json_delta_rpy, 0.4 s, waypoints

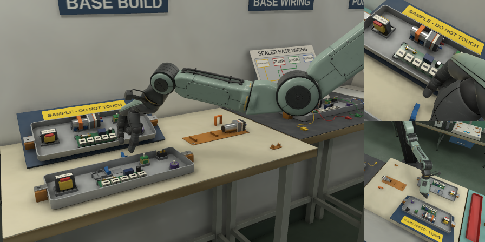R 830 230 55, 12 21 -97, 93 -37 4, 33, tips 19 21 149, 19 92 150, 8 52 89, -14 48 80. Base. Camera 140 917 439, 54 -78 -31, -82 -57 -2

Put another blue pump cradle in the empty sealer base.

{"arm": {"position": {"x": 11.1, "y": -2.1, "z": -20.0}, "rotation": {"roll": 0.0, "pitch": -0.2, "yaw": 0.0}, "grip": 0.25, "thumb": {"thumb_x": 0.2, "thumb_y": 3.5, "thumb_z": 0.0}, "index": {"index_x": 0.3, "index_y": -5.6, "index_z": 0.0}, "middle": {"middle_x": 0.0, "middle_y": 0.0, "middle_z": 1.0}, "ring": {"ring_x": 1.0, "ring_y": 0.0, "ring_z": -0.1}}, "base": {"forward": -0.5, "left": 0.0, "turn_left": 0.0}}
